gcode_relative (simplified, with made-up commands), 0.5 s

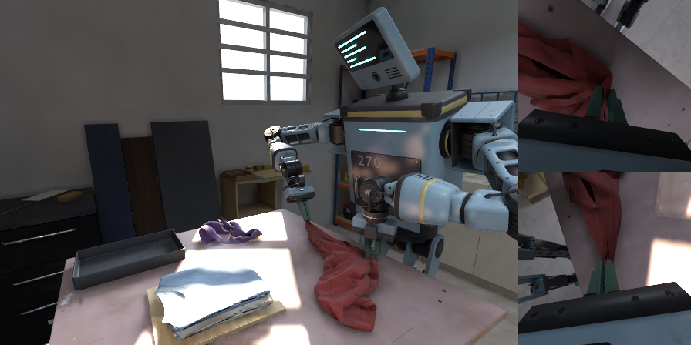R 291 -170 930, 12 57 -81, 98 -21 1, 3. L 314 125 909, -1 0 -100, -33 94 0, 12. Base. Camera 976 533 1330, -54 -81 -22, -83 56 -2

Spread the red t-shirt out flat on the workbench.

T1 G91 G1 X-0.6 Y0.0 Z-0.6 A0.0 B0.0 C0.0 S5.4
T2 G91 G1 X-1.0 Y0.3 Z-0.8 A0.0 B0.0 C0.0 S36.5
